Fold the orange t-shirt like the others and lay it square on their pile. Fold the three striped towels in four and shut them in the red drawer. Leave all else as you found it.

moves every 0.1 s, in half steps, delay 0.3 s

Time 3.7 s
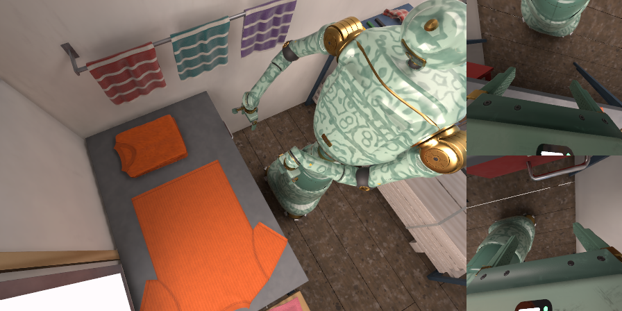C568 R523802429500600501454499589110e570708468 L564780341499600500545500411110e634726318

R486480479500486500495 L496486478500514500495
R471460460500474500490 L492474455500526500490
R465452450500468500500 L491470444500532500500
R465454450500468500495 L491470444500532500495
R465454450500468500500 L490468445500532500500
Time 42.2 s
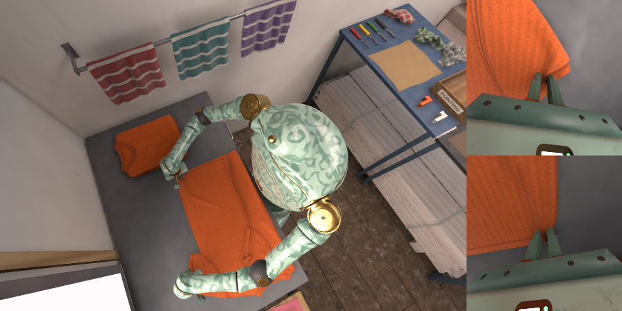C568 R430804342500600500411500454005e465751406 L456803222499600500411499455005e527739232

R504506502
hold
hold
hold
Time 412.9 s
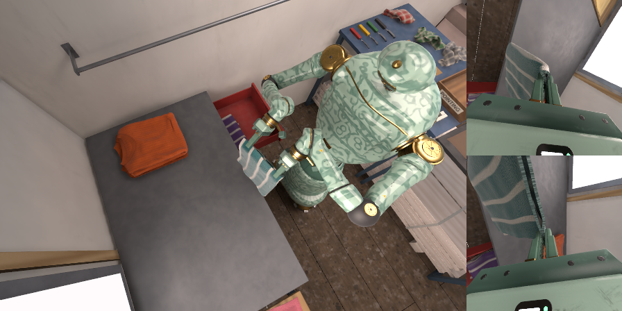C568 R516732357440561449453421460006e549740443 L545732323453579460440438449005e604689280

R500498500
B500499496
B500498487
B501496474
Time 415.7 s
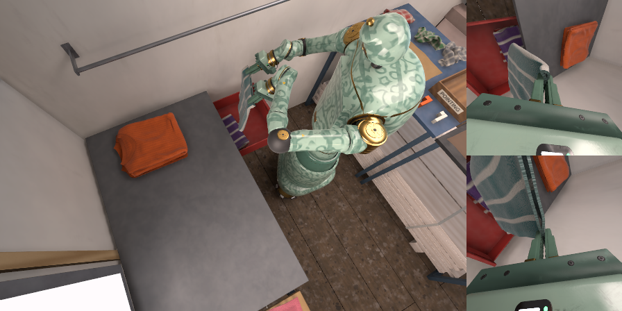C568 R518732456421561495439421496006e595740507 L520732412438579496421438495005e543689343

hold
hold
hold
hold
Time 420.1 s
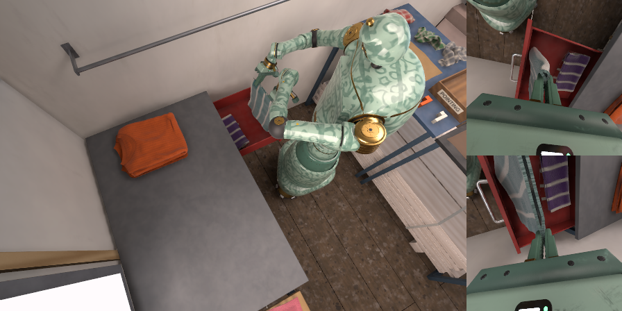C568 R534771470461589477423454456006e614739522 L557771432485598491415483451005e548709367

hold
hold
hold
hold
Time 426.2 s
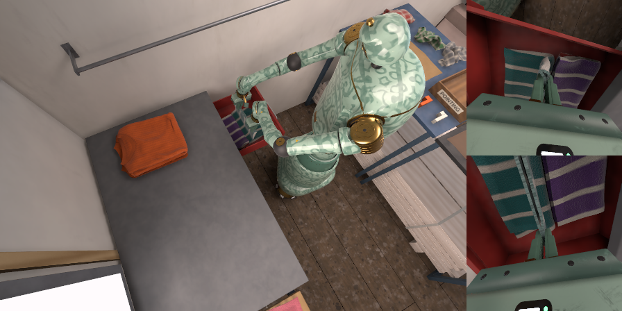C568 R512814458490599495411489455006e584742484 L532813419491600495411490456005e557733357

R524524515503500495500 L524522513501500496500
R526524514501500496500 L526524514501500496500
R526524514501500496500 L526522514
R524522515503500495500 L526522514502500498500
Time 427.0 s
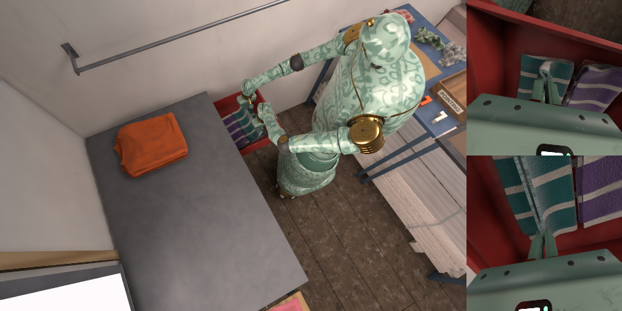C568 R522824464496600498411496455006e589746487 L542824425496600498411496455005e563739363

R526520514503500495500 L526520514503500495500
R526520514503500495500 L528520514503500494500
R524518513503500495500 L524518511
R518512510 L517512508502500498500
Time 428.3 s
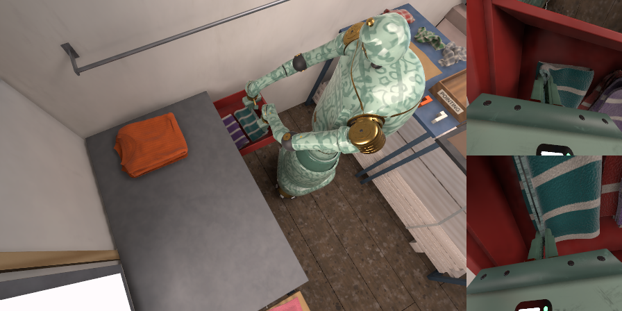C568 R531831469502600501411502455011e594749489 L551831430501600501411501455019e568743368

hold
hold
R515494506500500498500 L517496508501500496500
R528490512501500496500 L530492514503500494500
R526486513 L526486514
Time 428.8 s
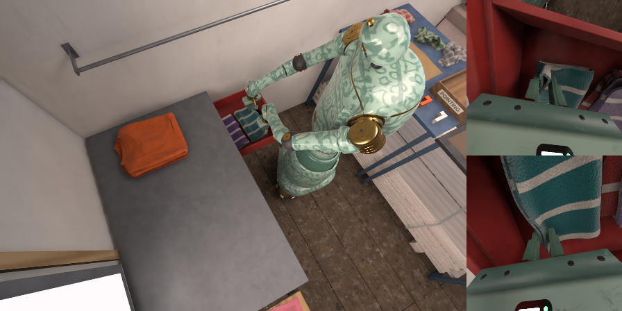C568 R531832470502600501411502455019e594749489 L551831430501600501411501455018e568743368

R515480508 L515482506
R509472505 L506472503
R504466501 L502464502
R502462500499502504500 L500462500498500502500
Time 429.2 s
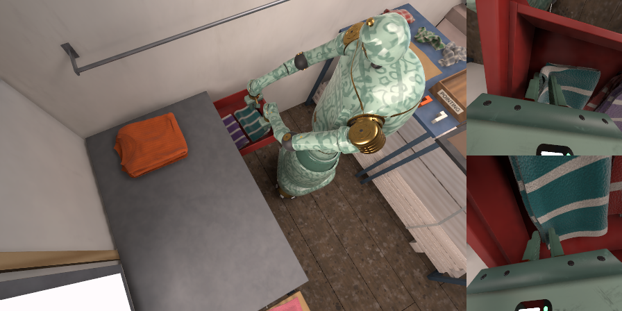C568 R535829472504600501411504455019e598750494 L555829432504600502411504455019e568743367

R500464498497502506500 L500464498497502505497
R500466500497500506500 L500464500497502505496
R498466500495500507500 L500466500497500505500e483480496
R498466498495502509500 L498466498497500505503
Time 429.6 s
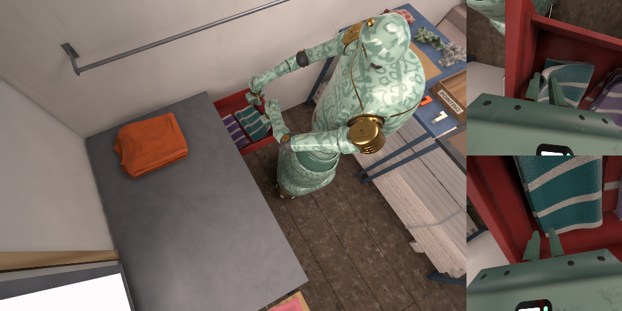C568 R536822472501600501410502455019e600749499 L556822432503600501411503455017e565741365

R498464498495502509497 L496466499497502505500
R498464498495500509500 L496466499499502504500
R498466498495500509500 L495466497499500506497
R499466496495502509500e514500512 L494464497497500506500
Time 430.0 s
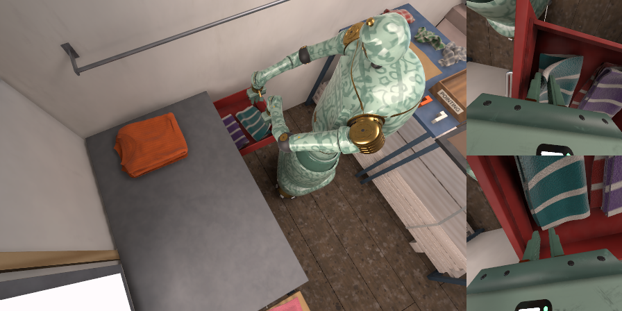C568 R535815472495600498410495456019e603748504 L555814432499600499410499456018e562737364

R500468498495502509500 L495466497497502505500
R498480500 L498480498
hold
hold
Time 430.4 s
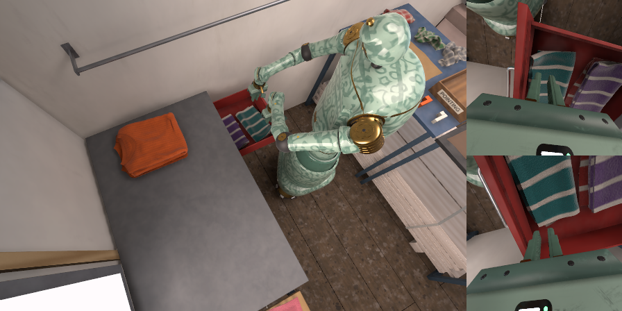C568 R535807471489599494410487457016e606747507 L554807432495600498410494457015e559734363

L500500500500500500503
R499500496500500500497 L500500500
R488510484502498498497 L488510498500498498500
R474522471503496494500 L475520495501496496494
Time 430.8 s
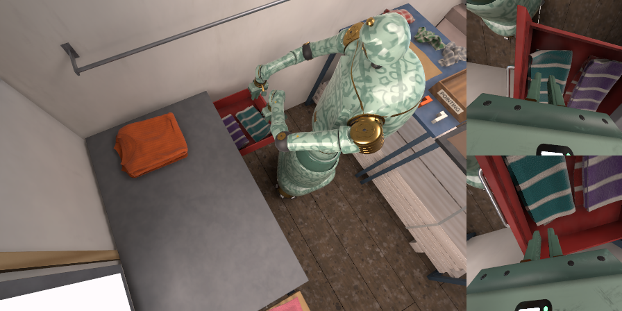C568 R535806471487599494411486457016e606747507 L554805431494600497410494457015e558734363

R469528466505496491500 L471526496503496495500
R471530468505498493497 L473530496504498497493
R478532475505498493500 L479532497504498497500
R481534480503496494500 L483534496501496496500
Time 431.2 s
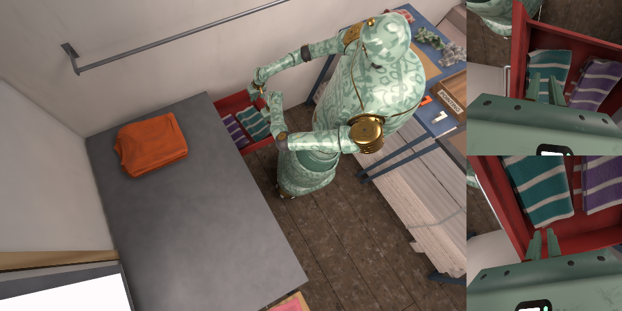C568 R531809467491599495411489456013e599748500 L550808431496600497411496456011e559735363

R486536486503496495500 L487536496
R491538493 L494538497502498498500
R495542497 L498542498
R495546497500500500503 L498544498502500500503
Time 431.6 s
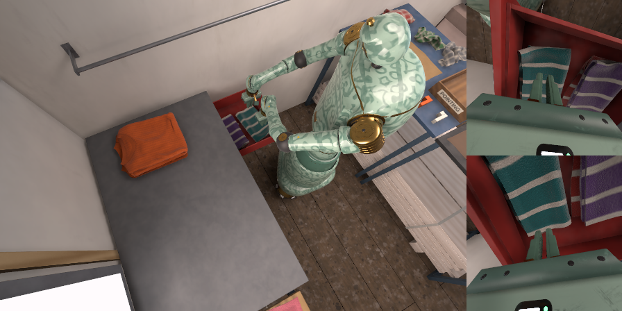C568 R526816462496600498412496453009e593748491 L546816430499600499411499454009e562737365

R498548498500500500503 L498550498500500502503
R498546498500500500495 L498548498500500502497
R500530500 L502530498
hold
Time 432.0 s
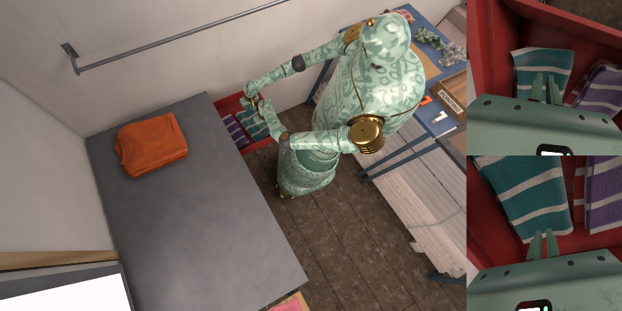C568 R525826461498600498412497453012e590748485 L545825430500600500412500453012e566741368

hold
hold
hold
hold
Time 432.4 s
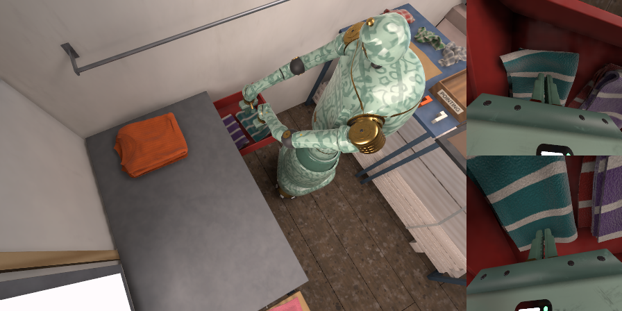C568 R525831461497600498412497453004e589748482 L545831430500600500412500453004e568742370

R500502500 L500502500
R500506500 L500506500
R500506498 L500508500
R502508498 L500508500
R502508500 L502508502
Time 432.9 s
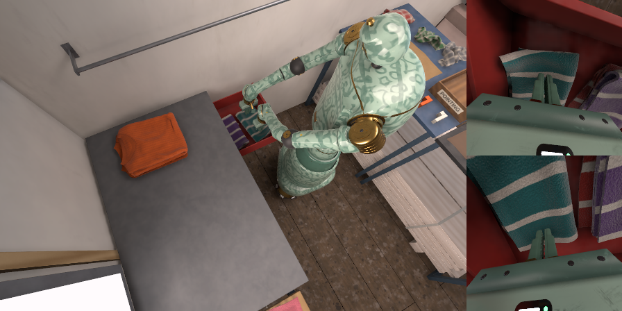C568 R525832461497600498412497453004e589748482 L544831430500600500412500453004e569742370

R500508500 L502508502
R500508500 L500508500
R500508500 L500508498
R500508500 L500508500
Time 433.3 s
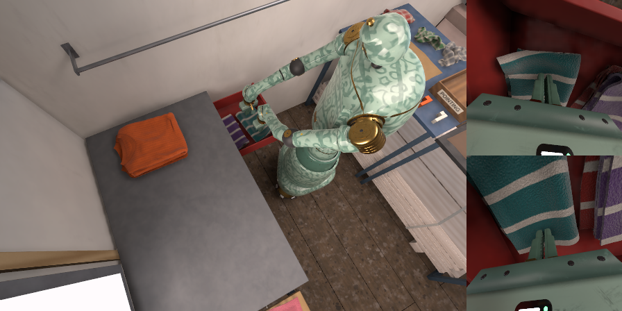C568 R525834461497600498412497453004e589748480 L545833430500600500412500453004e570743372

R500508500 L500508500
R500508500 L502508500
R500508500 L502508500
R500498500 L500498500
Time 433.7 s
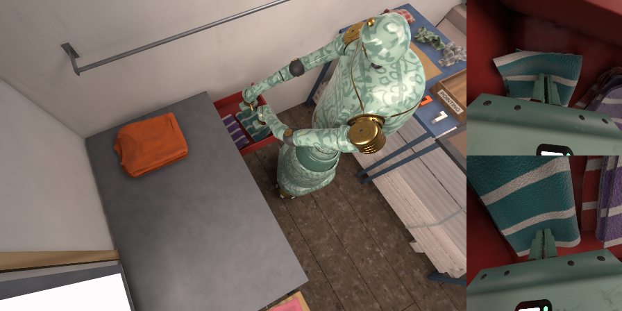C568 R525836461497600498412497453004e588747479 L544835430500600500412500453004e571743374

hold
hold
hold
hold
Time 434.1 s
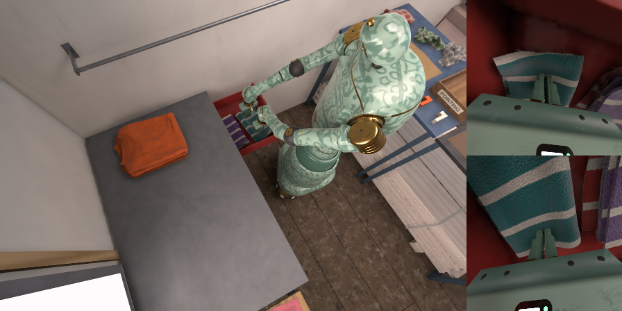C568 R524836461497600498412497453004e588747478 L544835430500600500412500453004e571743374

hold
R498500498500504502500 L494500497500504500500
R496500499500508502500 L487500494500506500500
R494500497500508500500 L485500492500508500500
R494500497500508500500 L484500490500508500500
R494500497500508500500 L482500490500508500500
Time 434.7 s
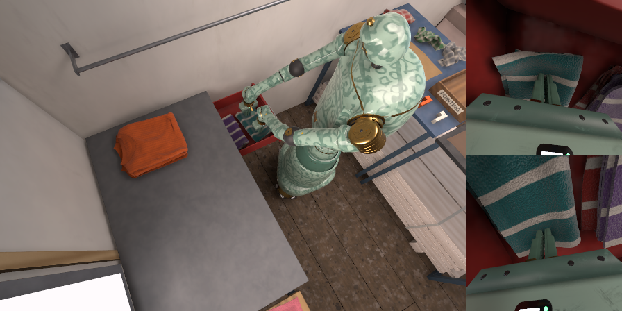C568 R524836461497600499411496455004e588747478 L543836429500600500411500455004e571743374

R494500497500508500500 L482500490500508500500
R494500497500508500500 L485500492500508500500
R494500497500508500500 L485502492500508500500
hold
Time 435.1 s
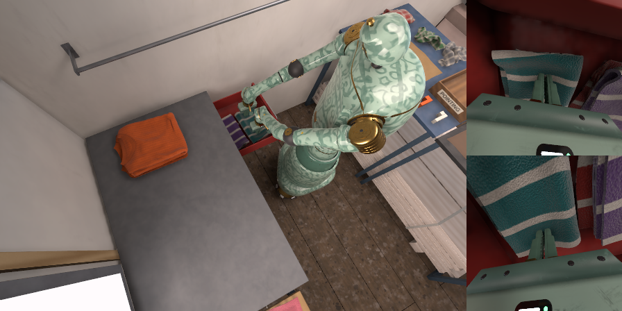C568 R522836461497600499408497461004e586746476 L540836427500600500408500461004e570742374

hold
L500500498
hold
R500496500 L500496498
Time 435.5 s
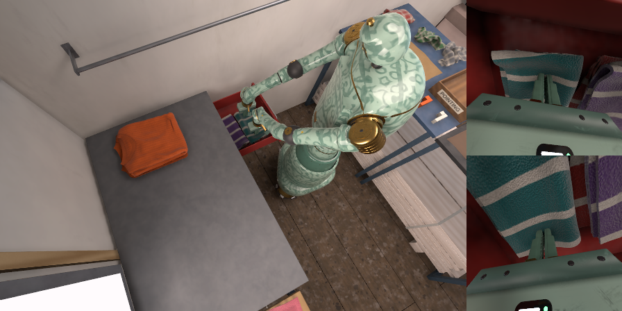C568 R522836460497600499407497464004e585745474 L538836426500600500407500464004e570742375

R500474500498502502500 L500474500498500502500
R502448500499502506500 L500450500499500504500
R504434501497500508500 L502436500499500506500
R506434501495498509500 L504436497497500506500
R510436501494498513500 L504436497497502506500
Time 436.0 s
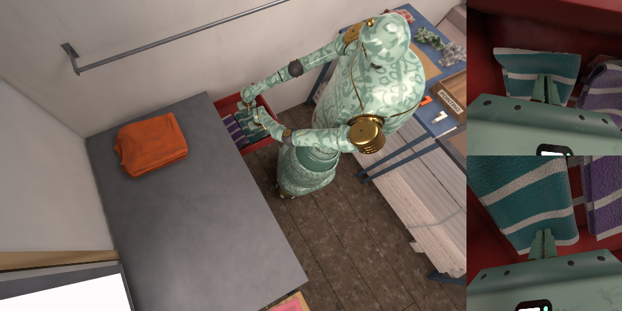C568 R521831460495600498407494465004e588747480 L537830426498600499407498464004e567741370

R514438502494498515500 L506436497495502509500e472474474
R523440503492498517500 L509436495495502511500
R527440504490498518500 L511436492495502511500
R533442507492496517500 L513438492495500509500
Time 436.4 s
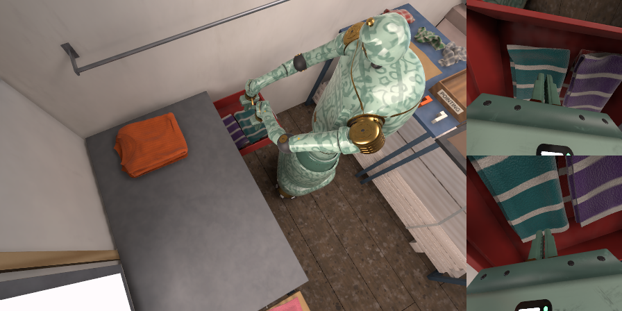C568 R523817461485599495408484464004e596750492 L538817425492600497407492465004e561737362

R533446507492496517500 L511442492495500509500
R523466505 L507462495
R508486501
hold
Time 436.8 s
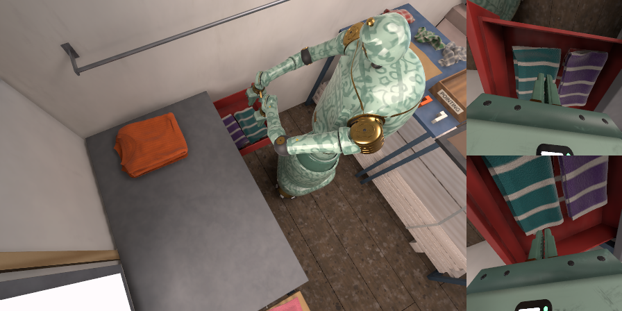C568 R530805462472595489412470463004e607750504 L541803424484599494407483466004e556732357

hold
R521492505495498511500 L501470482499506504504
R542484510491498519500 L499442462499510508506
R550478511489498524500 L495430452497512510500
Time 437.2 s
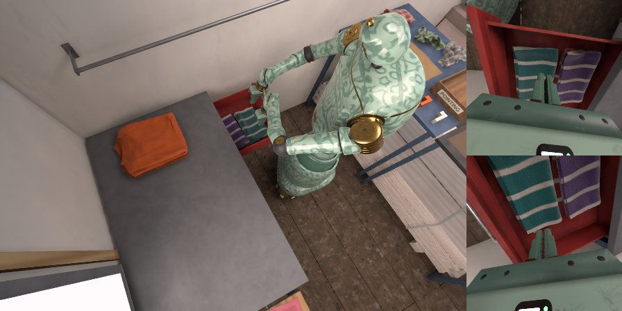C568 R531803462471595488412469463004e608750506 L541802423484599494407483466004e556731357

R546480510489496524500 L493436450497512508500
R542484508489496524500 L491440449497512508500
R540484509487496524500 L489442447497512508505
R539486507489496524500 L490448445497512508500
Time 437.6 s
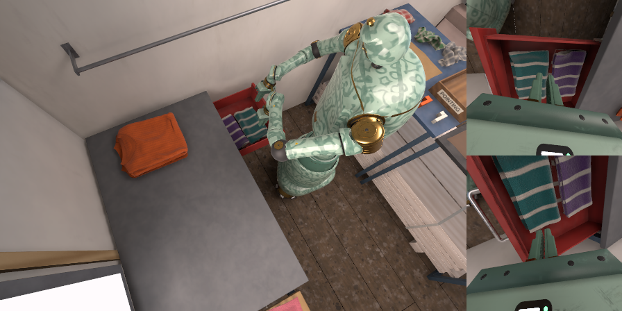C568 R540799464457588481419453464004e623748515 L540789414477597494406477474010e551724346

R537490505489496522500 L488452443497512508503
R533494505491498519500 L486456441497512508500
R533496505492498515500 L485460439497512508503
R531498506494500513500 L485462437499510506500
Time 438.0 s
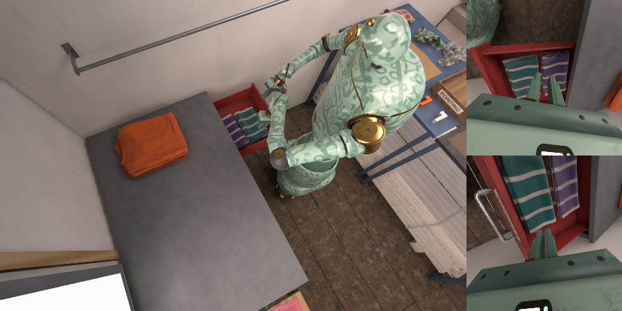C568 R548796466443578473430437466004e638744522 L538777403470595496406470483018e549717334

R531498506494500513500 L483464436499510506503
R529498506494500513500 L481466434499510506500
R527498504494500513500 L480470432499510506503
R525498503494500513500 L478472430499510506500
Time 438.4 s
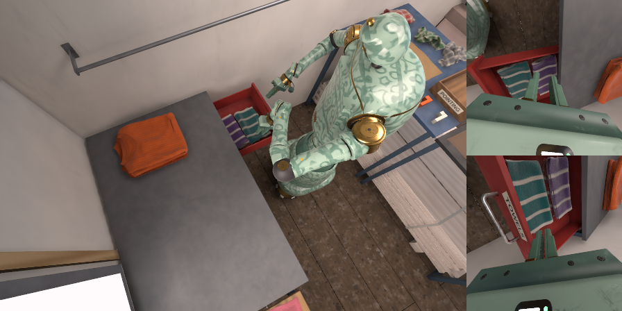C568 R555796467436570468437428469004e648741524 L534769389465594498407465491024e551711319

R525498503494500513500 L476474427499510506503
R523500503494500513500 L475478425499510506500
R518502501494500513500 L476482431499510506500
R512500500495500509500 L486490456
